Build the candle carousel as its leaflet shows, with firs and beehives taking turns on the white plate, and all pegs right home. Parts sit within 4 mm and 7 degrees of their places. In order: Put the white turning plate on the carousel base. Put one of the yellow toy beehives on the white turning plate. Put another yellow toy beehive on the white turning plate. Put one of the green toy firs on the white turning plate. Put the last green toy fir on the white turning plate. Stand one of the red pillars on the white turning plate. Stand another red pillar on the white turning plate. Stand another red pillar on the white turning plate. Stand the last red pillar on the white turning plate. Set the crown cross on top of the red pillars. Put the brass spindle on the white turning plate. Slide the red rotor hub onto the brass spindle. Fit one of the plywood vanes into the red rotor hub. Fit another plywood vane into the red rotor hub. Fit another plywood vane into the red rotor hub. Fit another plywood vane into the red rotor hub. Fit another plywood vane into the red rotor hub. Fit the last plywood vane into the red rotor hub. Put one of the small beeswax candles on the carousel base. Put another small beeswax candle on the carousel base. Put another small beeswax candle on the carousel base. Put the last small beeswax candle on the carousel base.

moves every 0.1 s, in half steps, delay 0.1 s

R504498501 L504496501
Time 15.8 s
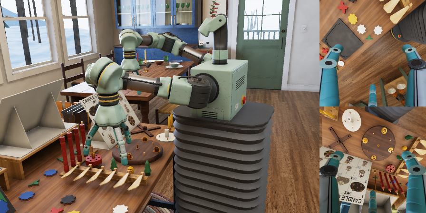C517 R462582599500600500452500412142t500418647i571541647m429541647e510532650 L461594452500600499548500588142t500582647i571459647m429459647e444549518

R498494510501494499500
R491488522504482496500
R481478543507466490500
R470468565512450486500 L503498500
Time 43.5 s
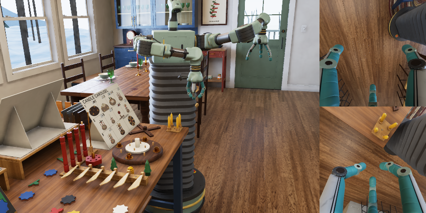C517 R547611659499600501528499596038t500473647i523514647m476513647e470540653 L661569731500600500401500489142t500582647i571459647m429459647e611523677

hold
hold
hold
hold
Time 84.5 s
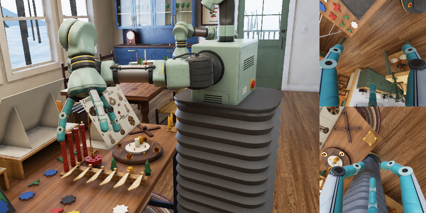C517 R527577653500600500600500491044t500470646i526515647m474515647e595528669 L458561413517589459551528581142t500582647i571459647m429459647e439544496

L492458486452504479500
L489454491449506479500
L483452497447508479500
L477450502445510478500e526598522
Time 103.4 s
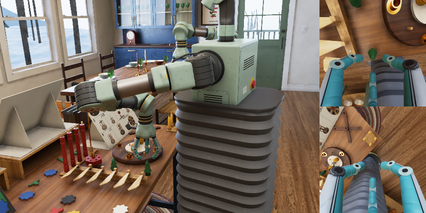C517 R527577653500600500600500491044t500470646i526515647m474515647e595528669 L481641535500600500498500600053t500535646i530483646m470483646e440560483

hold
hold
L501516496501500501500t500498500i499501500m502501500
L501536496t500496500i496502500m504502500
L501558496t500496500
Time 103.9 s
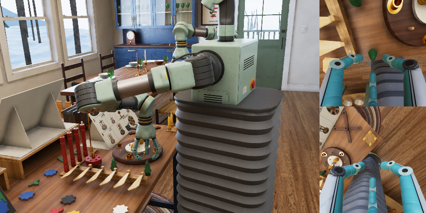C517 R527577653500600500600500491044t500470646i526515647m474515647e595528669 L481642535500600500498500600053t500535646i530483646m470483646e440561483

L500568497t500496500i496502500m504502500
L500564497t500496500i496502500m504502500
L501552499t500496500
L501532499t500496500i497502500m504502500
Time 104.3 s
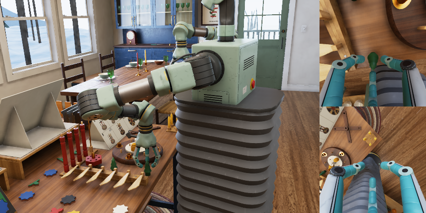C517 R527577653500600500600500491044t500470646i526515647m474515647e595528669 L481652535500600500498500600043t500529646i525485646m475486646e442568483

Lt500496500i497502500m504502500
Lt500496500i497502500
Lt500496500i497502500m504502500
Lt500496500i496502500m504502500
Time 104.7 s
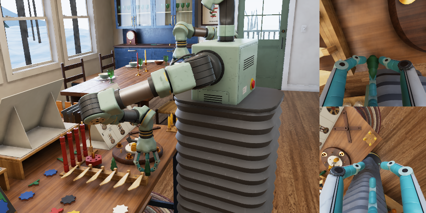C517 R527577653500600500600500491044t500470646i526515647m474515647e595528669 L481656535500600500498500600033t500524646i522487646m479488646e443570483

Lt500496500m504502500
Lt500496500i496502500m504502500
Lt500496500i496502500m504502500
Lt500501500m500501500
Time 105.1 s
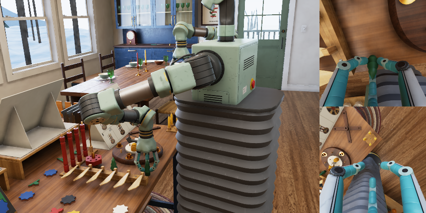C517 R527577653500600500600500491044t500470646i526515647m474515647e595528669 L481656535500600500498500600024t500519647i518490646m483490647e443570483

Lt500498499i498502499m503502499
Lt500494497i493504496m508505496
Lt500490496i489506494m512507494
L500492497t500492497i492505496m509505495
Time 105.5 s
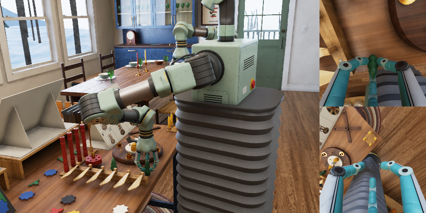C517 R527577653500600500600500491044t500470646i526515647m474515647e595528669 L481656535500600500498500600021t500519646i516491646m484491646e443570483

L500484497
L501468501
L501454510
L498446535i492504496
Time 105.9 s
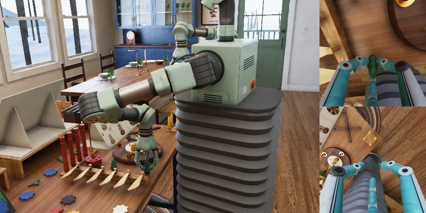C517 R527577653500600500600500491044t500470646i526515647m474515647e595528669 L481654535500600500498500600021t500518646i516491646m485491646e442569482

L494448569
L491456600
L489460621
L489464630
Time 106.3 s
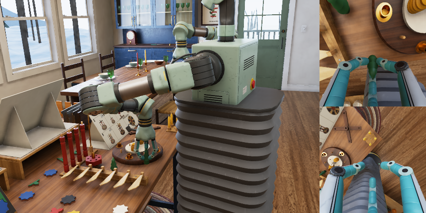C517 R527577653500600500600500491044t500470646i526515647m474515647e595528669 L480646546500600500498500600021t500518646i516491646m484491646e441565490

L489462633
L489464630
L489466621
L489474607500500503500
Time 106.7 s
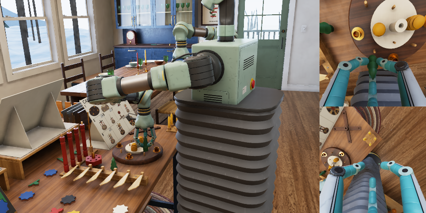C517 R527577653500600500600500491044t500470646i526515647m474515647e595528669 L478641568500600500498500600021t500518646i516491646m484491646e443562508

L491484592
L494500566
L495514541
L498520518
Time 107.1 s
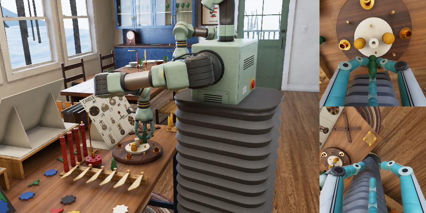C517 R527577653500600500600500491044t500470646i526515647m474515647e595527669 L477639582499600499498501600021t500518646i516491646m484491646e447560521

hold
L501506499
hold
hold
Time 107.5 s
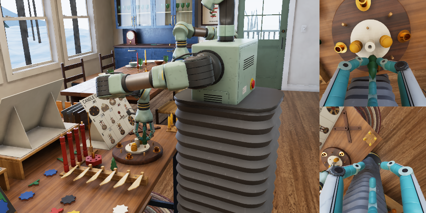C517 R527577653500600500600500491044t500470646i526515647m474515647e595527669 L476642584498600499498501600021t500518646i516491646m484491646e448561523

hold
L501500499501500499500
L501504499503500497500
L500508497506500497500
L500512497
L500512497
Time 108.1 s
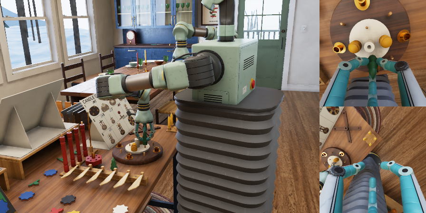C517 R527577653500600500600500491044t500470646i526515647m474515647e595527669 L477643584500600500498500600021t500518646i516491646m484491646e448563523

L500510497
L501508499
L501504499
L501504499
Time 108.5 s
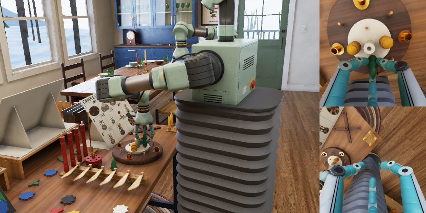C517 R527577653500600500600500491044t500470646i526515647m474515647e595527669 L476645584500600502498498600021t500518646i516491646m484491646e448564522

L500506497
L500510497
L500510497m508506496
L501510496
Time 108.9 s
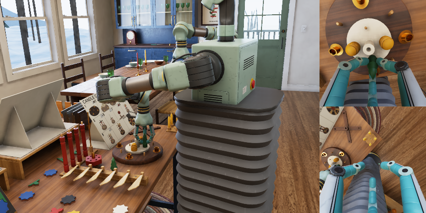C517 R527577653500600500600500491044t500470646i526515647m474515647e595527669 L476646584500600502498498600021t500518646i516491646m484491646e449565522

hold
hold
hold
hold
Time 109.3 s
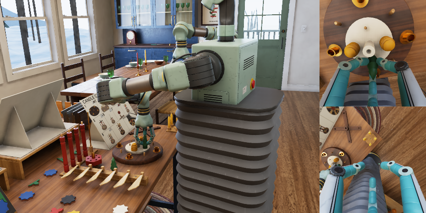C517 R527577653500600500600500491044t500470646i526515647m474515647e595527669 L477648584500600502498498600021t500518646i516491646m484491646e449566522

hold
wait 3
Lt500495498i495503498m506504497
Lt500499500i499501500m501501500
Lt500501500i501499500m499499500
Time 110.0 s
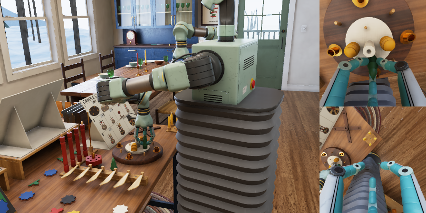C517 R527577653500600500600500491044t500470646i526515647m474515647e595527669 L477648584500600502498498600021t500518646i516490646m484491646e449566522

L500500497t500503500i502499500m498499500
Lt500504500i503498500m497498500
Lt500506500i505497500m495497500
Lt500513500i512493500m488493500
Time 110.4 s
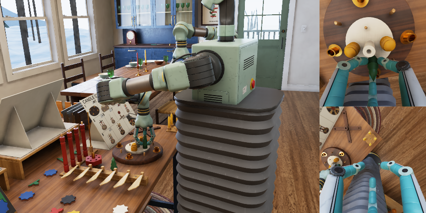C517 R527577653500600500600500491044t500470646i526515647m474515647e595527669 L476648584500600502498498600028t500522646i518489646m481489647e449566522

Lt500512500
hold
Li504498501
hold
